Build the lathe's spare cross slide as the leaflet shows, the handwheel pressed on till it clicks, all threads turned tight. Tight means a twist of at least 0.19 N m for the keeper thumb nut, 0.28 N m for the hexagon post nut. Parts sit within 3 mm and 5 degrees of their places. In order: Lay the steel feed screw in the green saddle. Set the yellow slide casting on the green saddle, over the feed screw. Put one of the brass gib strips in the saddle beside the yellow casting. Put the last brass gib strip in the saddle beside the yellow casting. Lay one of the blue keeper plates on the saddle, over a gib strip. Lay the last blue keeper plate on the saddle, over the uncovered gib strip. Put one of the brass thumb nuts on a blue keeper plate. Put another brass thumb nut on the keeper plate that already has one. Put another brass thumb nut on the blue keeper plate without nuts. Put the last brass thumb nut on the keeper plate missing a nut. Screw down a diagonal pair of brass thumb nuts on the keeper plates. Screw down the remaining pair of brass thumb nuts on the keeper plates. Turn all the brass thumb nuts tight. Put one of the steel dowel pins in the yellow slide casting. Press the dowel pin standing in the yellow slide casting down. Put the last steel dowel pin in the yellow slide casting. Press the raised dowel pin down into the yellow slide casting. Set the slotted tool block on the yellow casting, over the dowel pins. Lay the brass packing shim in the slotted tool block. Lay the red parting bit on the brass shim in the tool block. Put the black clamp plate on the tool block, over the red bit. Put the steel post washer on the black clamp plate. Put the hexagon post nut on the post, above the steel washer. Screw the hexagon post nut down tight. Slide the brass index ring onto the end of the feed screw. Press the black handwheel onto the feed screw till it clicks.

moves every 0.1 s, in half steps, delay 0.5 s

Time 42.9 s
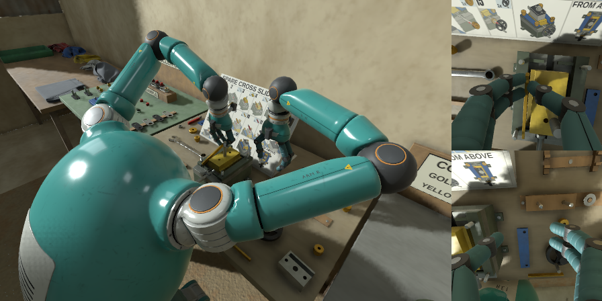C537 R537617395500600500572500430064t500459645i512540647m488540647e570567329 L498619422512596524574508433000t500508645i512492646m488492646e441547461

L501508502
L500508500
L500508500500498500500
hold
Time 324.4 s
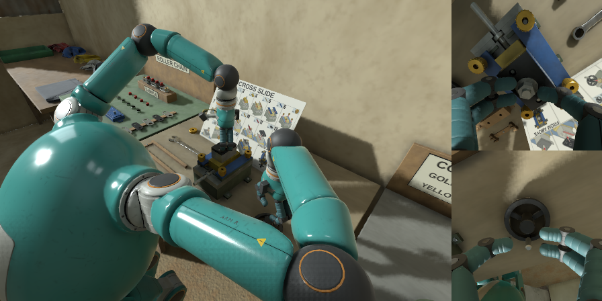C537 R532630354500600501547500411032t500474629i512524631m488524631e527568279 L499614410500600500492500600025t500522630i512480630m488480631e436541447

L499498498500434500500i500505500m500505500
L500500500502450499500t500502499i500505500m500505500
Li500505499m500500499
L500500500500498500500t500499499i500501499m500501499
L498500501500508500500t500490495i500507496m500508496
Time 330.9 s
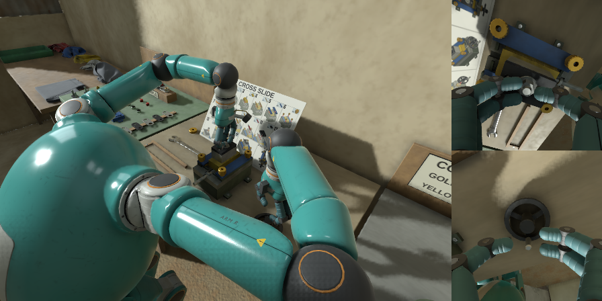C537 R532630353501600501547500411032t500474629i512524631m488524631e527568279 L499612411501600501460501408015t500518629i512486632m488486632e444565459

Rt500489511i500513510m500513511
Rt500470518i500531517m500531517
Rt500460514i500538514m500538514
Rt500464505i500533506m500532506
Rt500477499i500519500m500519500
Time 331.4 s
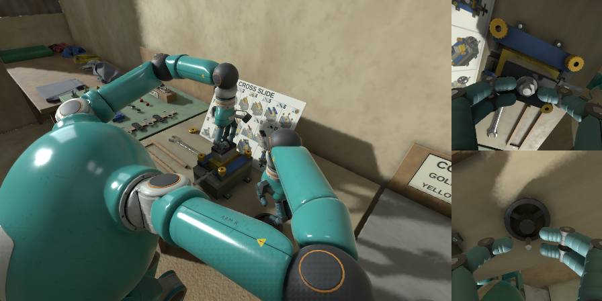C537 R532630354500600501547500411032t500474629i512524631m488524631e527568279 L499612411501600501460501408025t500522629i512480631m488479631e444565459

Ri500511498m500511498
hold
hold
Rt500509500i500492500m500492500 L494472512500490500500t500508501i500492500m500492500
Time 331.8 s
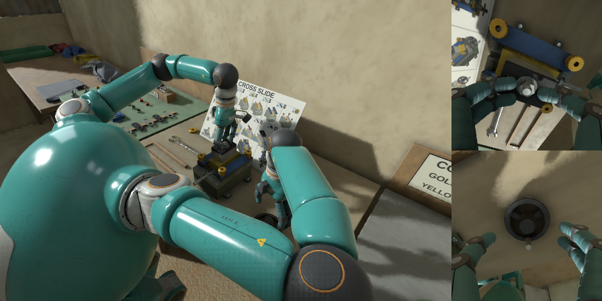C537 R532630354500600501547500411100t500441648i512558648m488558648e527568279 L499612411501600501460501408025t500522629i512480631m488479631e444565459

Rt500512500i500488500m500488500 L487450529500474500500t500511501i500488500m500489500
Rt500511499i500488500m500488500 L470464561500446500500i500490500m500490500
Rt500508499i500489500m500489500 L457494590500422500500t500505500
Rt500507500i500489500m500489500 L450512605498410501500t500502500
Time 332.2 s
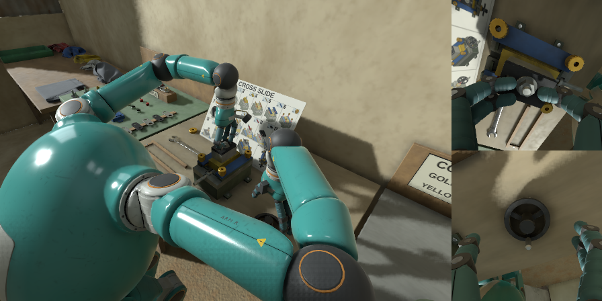C537 R532630354500600501547500411126t500425646i512573647m488573647e527568279 L499612411501600501460501408025t500522629i512480631m488479631e444565459

Rt500506500i500489500m500489500 L450516605498408501500e417496560
Rt500506500i500489500m500489500 L452518604500408500500
Rt500507500i500489500m500489500 L450518605500408500500
Rt500508500i500488500m500489500 L449520606500408500500
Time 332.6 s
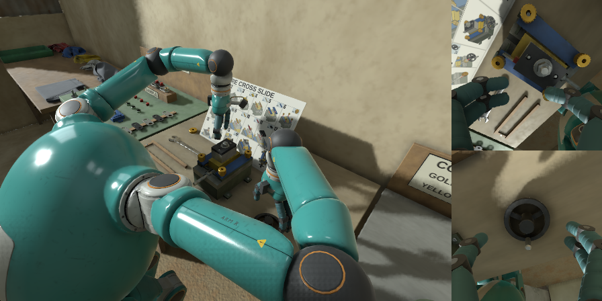C537 R532630353500600501547501411106t500437646i512560647m488560647e527568279 L494606420501600501489501401045t500532630i512469631m488469631e438562463

Rt500509500i500488500m500489500 L450520605500408500500
Rt500509500i500488500m500488500 L450520605500406500500
Rt500509500i500495500m500495500 L451518602501408502500e427504518
Rt500509500i500495500m500495500 L449518606500408503500e431504513
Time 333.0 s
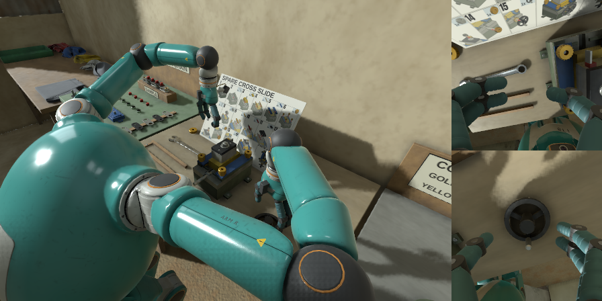C537 R532630354500600501547501411088t500444646i512549647m488549647e527568279 L484609441501600500548500412047t500533630i512468631m488468631e420561477

Rt500511500m500497500 L452522604500410500500e437510511
Rt500501500i500498500m500498500 L458544589500422500500e448518510
Rt500505499i500494499m500494499 L466568572500436500500
Rt500502500i500499500m500499500 L478594545501460502500
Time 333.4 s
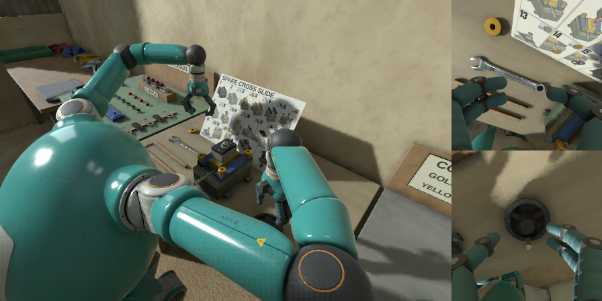C537 R532630354500600501547501411062t500455646i512534647m488534647e527568279 L470614467501600500597499474047t500533630i512468631m488468631e401564485

Rt500507499i500496499m500496499 L491602521501480502500
Rt500503500i500502500m500501500 L503584500500490500500
Rt500502500 L512554489502494499500
Rt500501500 L510528490
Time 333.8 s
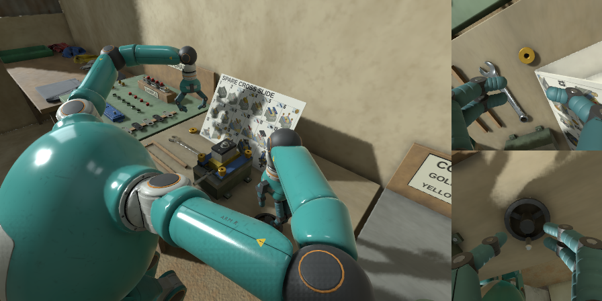C537 R532630354501600501547501411050t500464646i512531647m488531647e527568279 L461620486501600500595499531047t500533630i512468631m488468631e387566487

hold
hold
hold
R501526502
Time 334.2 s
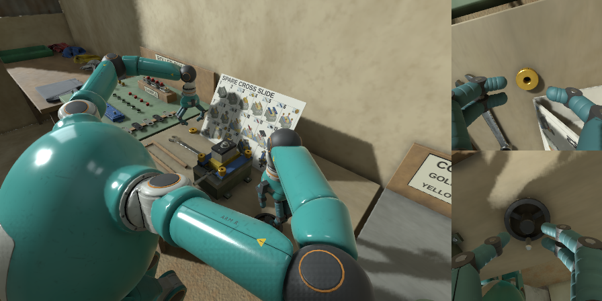C537 R532630354500600501547500411043t500468645i512528646m488528646e527568279 L459641491501600500586500551047t500533630i512468631m488468631e385574489

R500552503500498500500
R498554501
R500544500
R500524500
R500508500
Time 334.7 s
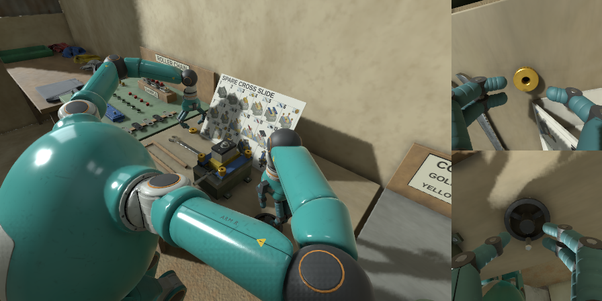C537 R532630354500600501547500411044t500469645i512530646m488529646e527568279 L460643490501600500586499552047t500533630i512468631m488468631e386575490

hold
hold
hold
L500520500
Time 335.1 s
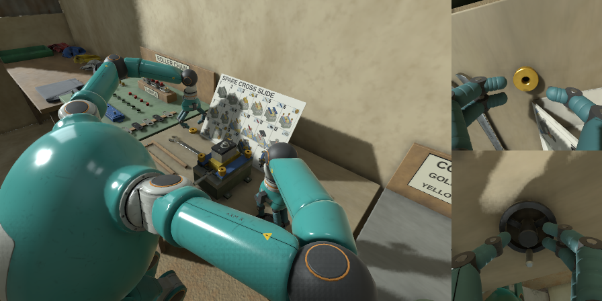C537 R532640354500600501547500412044t500469645i512530646m488529646e529569280 L460643490501600500586499552047t500533630i512468631m488468631e386575490

L498538501
L498542501e506508501
L501532502e504508502
R500502500 L503516500e503506500
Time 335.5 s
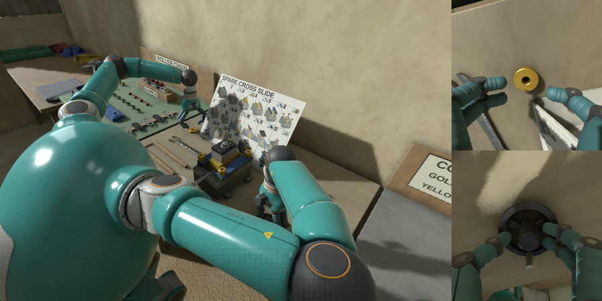C537 R532642354501600501547500412043t500469645i512530646m488529646e529569280 L460643490501600500586499552047t500533630i512468631m488468631e386575490

L500506500
hold
hold
Lt500496500i500504500m500504500
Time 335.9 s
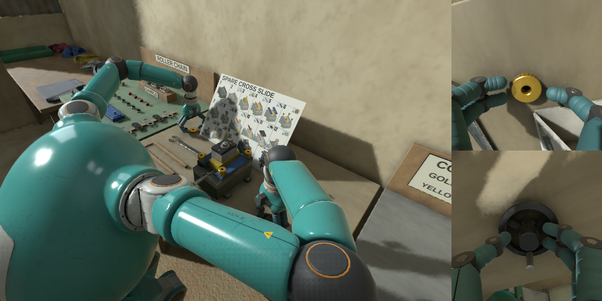C537 R533642354501600501547500412043t500469645i512530646m488529646e529569280 L460650491500600500586499552047t500533630i512468631m488468631e387577490

Lt500496499i500505500m500505500
Rt500499500 Li500505500m500505500
Lt500494500i500505500m500505500
Rt500499501 Lt500495500i500505500m500505500
Lt500496500i500505500m500505500
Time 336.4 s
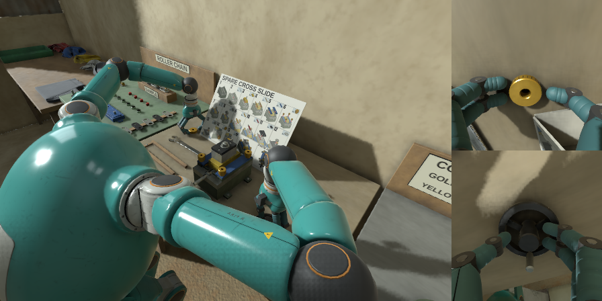C537 R532642354501600501547500412043t500469645i512530646m488529646e529569280 L460652491501600500586499552047t500533630i512468631m488468631e387578490

Lt500502500i500501500m500501500
Rt500499500 Lt500497498i500503498m500503498
Lt500492496i500507497m500507497
Lt500487494i500510496m500510496
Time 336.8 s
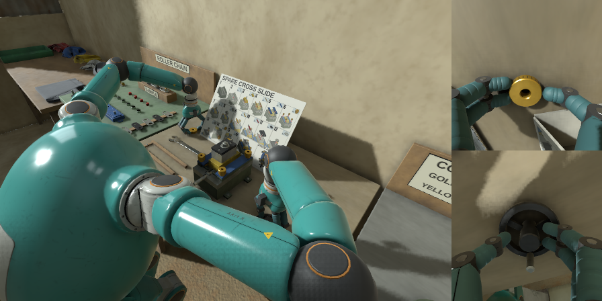C537 R532642354501600501547500412043t500469645i512530646m488529646e529569280 L460652491501600500586499552036t500527630i512474631m488474631e387578490

Lt500489495
Lt500488495i500511496m500511496
hold
hold
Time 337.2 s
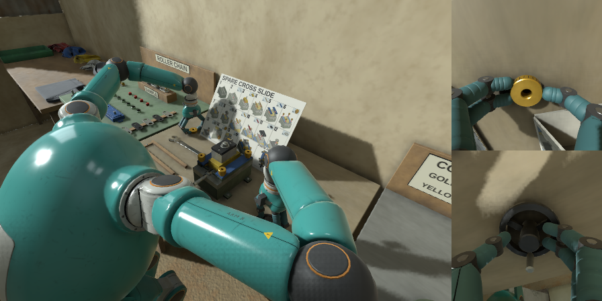C537 R532642354501600501547500412044t500469646i512530646m488529646e529569280 L460652491501600500586499552033t500526629i512476630m488476630e387578490

Rt500505500i500495500m500495500
hold
Rt500505500m500495500
Rt500506500i500495500m500495500
Rt500506500i500495500m500501500
Rt500506500m500501500
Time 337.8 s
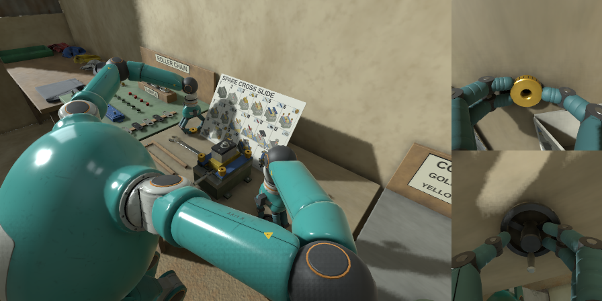C537 R532642354501600501547500412044t500469646i512530646m488529646e529569280 L460652491501600500586499552031t500525629i512477631m488477631e387578490

Rt500506500i500501500
Rt500506500i500501500
Rt500506500
Rt500506500
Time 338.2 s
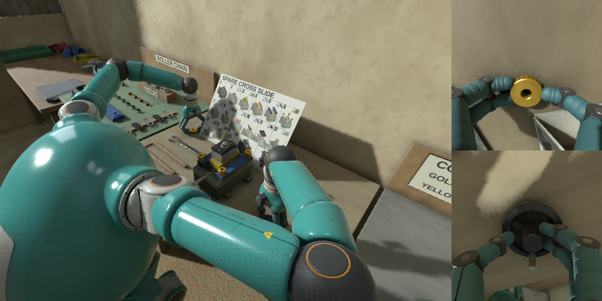C537 R532642354501600501547500412034t500474646i512525646m488525647e529569280 L460652491501600500586499552031t500525629i512477631m488477631e387578490

Rt500506500
Rt500503500
Rt500512494i500490497m500490497
Rt500519490i500483495m500484495
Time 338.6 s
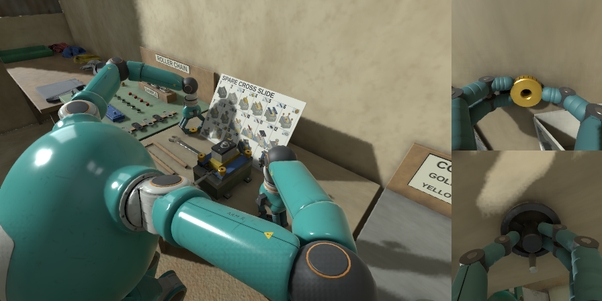C537 R533642354501600501547500412025t500482646i512524647m488526647e529569280 L460652491501600500586499552031t500525629i512477631m488477631e387578490

Rt500520489i500481494m500482495
Rt500522487i500479492m500480493
Rt500525485i500477491m500478492
hold
Ri500477491m500478492
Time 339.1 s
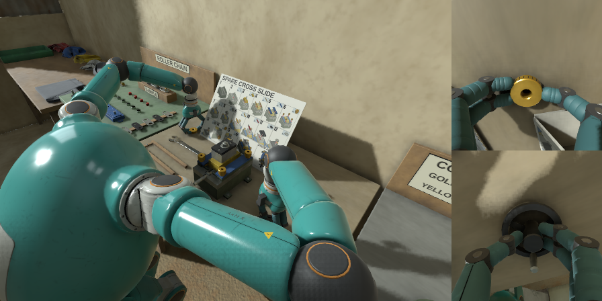C537 R532642354501600501547500412020t500488646i512524647m488525646e529569281 L460652491501600500586499552031t500525629i512477631m488477631e387578490

R500486500 L498490501
R500466500 L497470502
R500464500 L492456506
R500478500t500526484i500475490m500476491 L487454512
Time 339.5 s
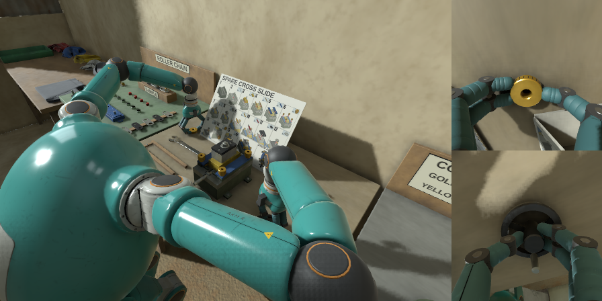C537 R532642354501600501547500412016t500489644i512522646m488524646e529569281 L460652491501600500586499552031t500525629i512477631m488477631e387578490

Rt500529481i500472488m500473489 L488466511
Rt500532477i500469486m500470487
R500500500t500534476i500468485m500469486
L500500500
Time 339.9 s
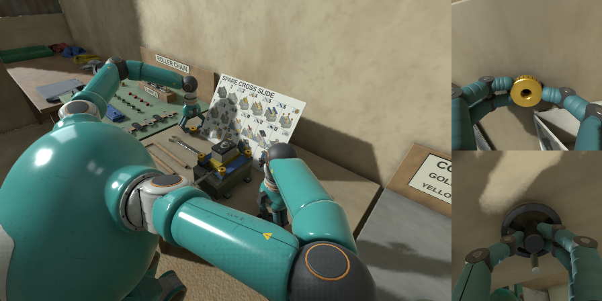C537 R533639354501600501547500412016t500489644i512522646m488524646e528568280 L459649491501600500586499552031t500525629i512477631m488477631e386577490

Rt500533477
B498499500
B491498500
B482496500
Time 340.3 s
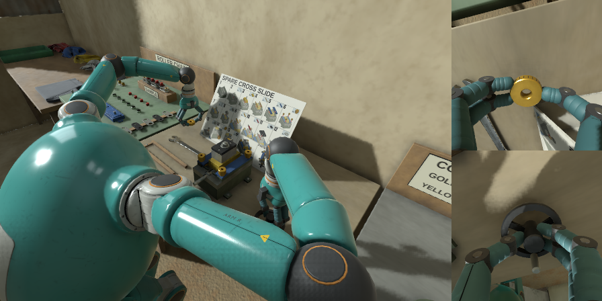C537 R532636354501600501547500412016t500490644i512522646m488524646e528568280 L457642493501600500586499552031t500525629i512477631m488477631e383574489

B472493500
B463490499
B456488499
B450487500
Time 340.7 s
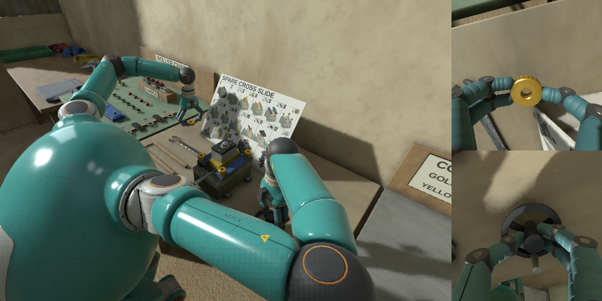C537 R532637354500600501547500412015t500490644i512522646m488524646e528568279 L457642492501600500586499552031t500525629i512477631m488477631e383574489

B444486500
B439484499
B436483499
B436483499
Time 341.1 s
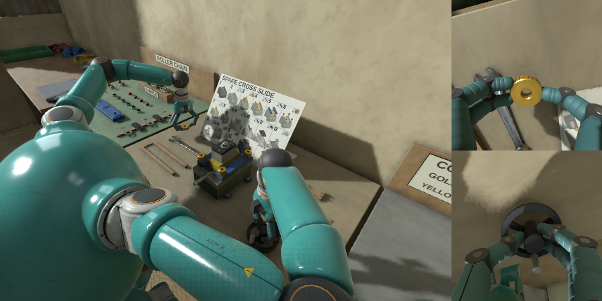C537 R525637341500600501547500412015t500490644i512522646m488524646e522568269 L450642480500600500586500552031t500525629i512477631m488477631e378574479

B436483500
B436484500
B439485499
B443485499
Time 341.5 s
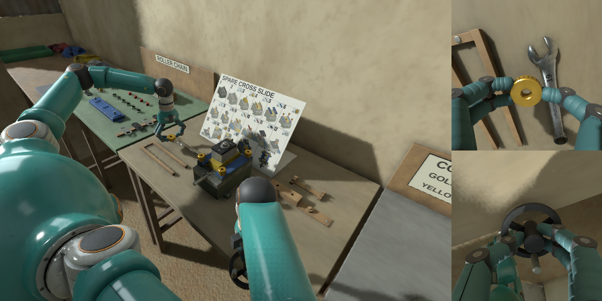C537 R513636318501600501547500412015t500490644i512522646m488524646e510568247 L438642457501600500586499551031t500525629i512477631m488477631e366575457

Rt500532478i500468484m500468486 B448486500
B456488500
B463491499
B471493499
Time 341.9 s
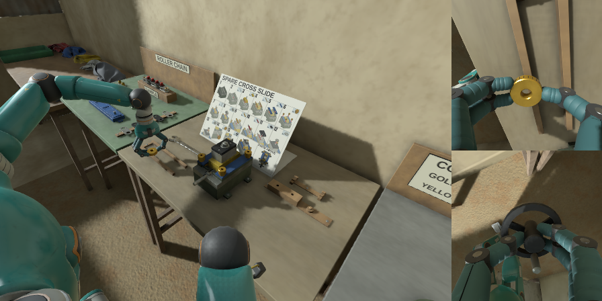C537 R498636292501600501547500412015t500490644i512522646m488524646e495568221 L424642431501600500586499551031t500525629i512477631m488477631e352575431

B481495500
B491497500
Lt500488496i500512495m500511495
hold
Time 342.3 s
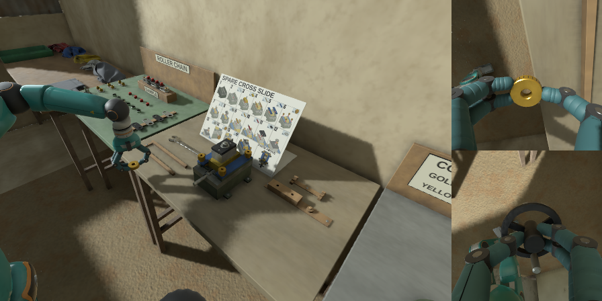C537 R487636271501600501547501412015t500490644i512522646m488523646e483568199 L413642411501600501586499551031t500525629i512477631m488477631e340574410

hold
hold
hold
hold
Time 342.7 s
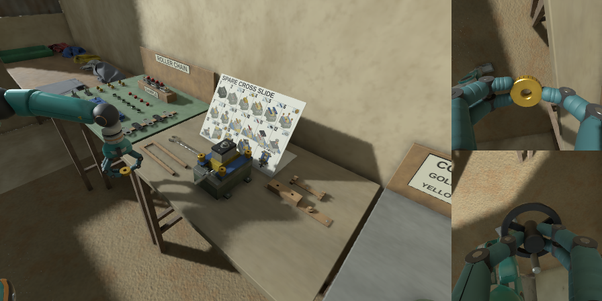C537 R483636265501600501547501412015t500490644i512521646m488523646e478568191 L409642404501600501586499551031t500525629i512477631m488477631e336574402

hold
L522498489513514488500
L545494477528530477500
L565492468541542471500
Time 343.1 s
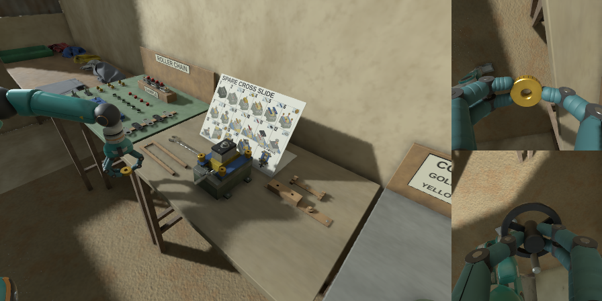C537 R484636265501600501547500412015t500490644i512521646m488523646e479568191 L410642405501600500586499551031t500525629i512477631m488477631e336574402

L579492463551548468500
L584492459559550469500
L586492458564548473500
L585492461570544477500e580512491
Re500500500 L586494462574540479500e594520484
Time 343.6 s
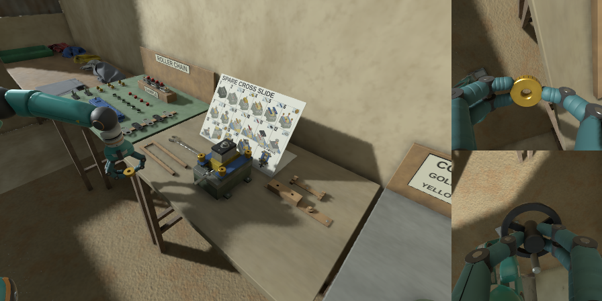C537 R484636265501600501547500412015t500490644i512521646m488523646e479568191 L413642403507599507589491544031t500525629i512477631m488477631e336574402

Rt500532479i500467484m500468485 L588492461576536482500e609530473
L586494462577530487500e613532462
L574494469569520490500e613512448
L558494475556512492500e612464426
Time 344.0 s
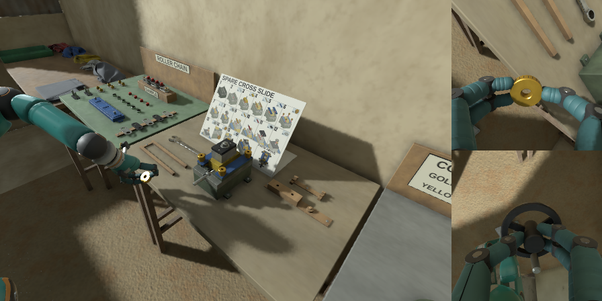C537 R484636265501600501547500412015t500490644i512521646m488523646e479568191 L434639395539582542591460494031t500525629i512477631m488477631e346575401

L552494480551510492500e619438399
L554488483553506494500e609454391
L553492481551504495500e592494399
L537496486535502497500e554514434
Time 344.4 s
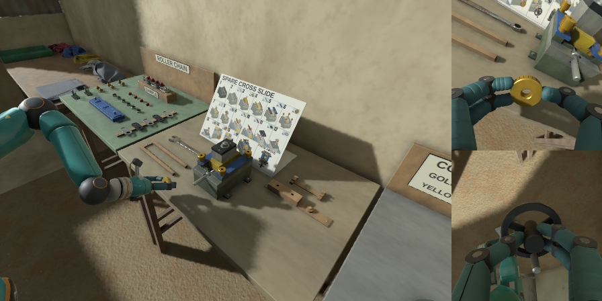C537 R484636265501600501547500412015t500490644i512521646m488523646e479568191 L453637388561545565579467448031t500525629i512477631m488477631e369581396

L514500495514500499500e520506473
L500498500e504502495
hold
hold
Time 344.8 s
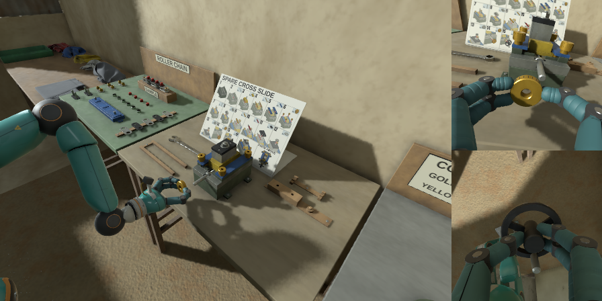C537 R484636265501600501547500412015t500490644i512521646m488523646e479568191 L465636383568516571573485434031t500525629i512477631m488477631e394572376

hold
hold
hold
hold
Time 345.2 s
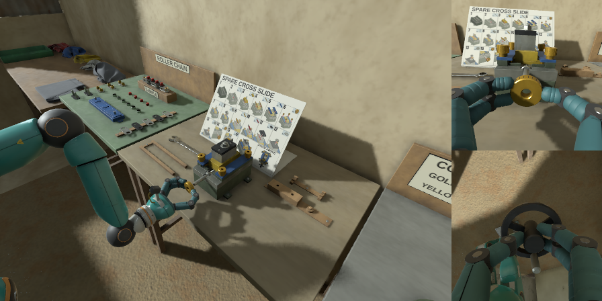C537 R484636265501600501547500412015t500490644i512521646m488523646e479568191 L471634381569500573573499431031t500525629i512477631m488477631e401573368

Rt500531480
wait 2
L501500502
L504500505
L506500508502498499500
L507498510
L506500508
L506498508
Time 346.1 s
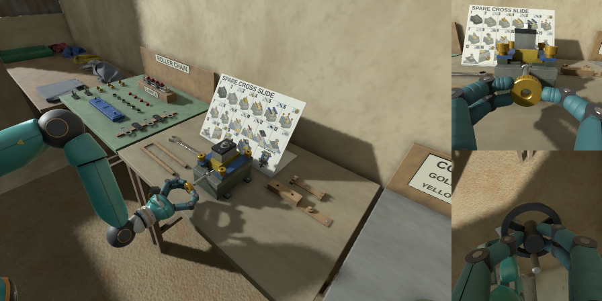C537 R484636265501600501547500412015t500490644i512521646m488523646e479568191 L471635381569500573573499431031t500525629i512477631m488477631e401574368

L506500508
L509500509
L507500507
L507498507
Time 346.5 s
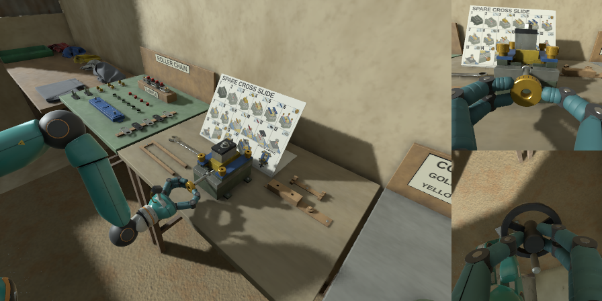C537 R484636265501600501547500412015t500490644i512521646m488523646e479568191 L472635382568500573573499432031t500525629i512477631m488477631e401574368

L507498507
L507500507e504500495
L507500510e504500495
L509498509e502498496
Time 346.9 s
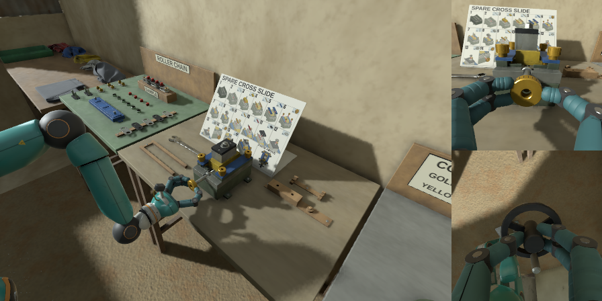C537 R484636265501600501547500412015t500490644i512521646m488523646e479568191 L474635384568500573573499432031t500525629i512477631m488477631e401575369

L507498507
L507500507
L506500508
L506500508
